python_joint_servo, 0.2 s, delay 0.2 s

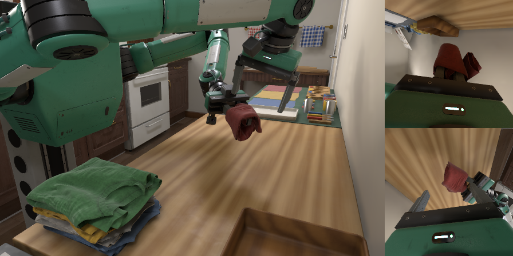R joints 109 10 -98 61 -50 91 -32, 648 33 225, -25 28 -93, -96 7 28, 104. L joints 113 42 -124 123 -7 -27 -68, 612 42 163, 66 -70 -27, 72 69 -1, 19. Torso joints 501. Base. Camera 773 -576 352, -41 85 -32, 90 43 -1
right.servo_j([1.895, 0.175, -1.711, 1.072, -0.876, 1.585, -0.555])
right.gripper.move(0.104)
left.servo_j([1.973, 0.736, -2.165, 2.139, -0.123, -0.477, -1.185])
left.gripper.move(0.019)
torso.move(0.501)
base.move(0.000, 0.000, 0.000)

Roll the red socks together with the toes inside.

right.servo_j([1.911, 0.151, -1.744, 1.051, -0.844, 1.574, -0.302])
left.gripper.move(0.020)
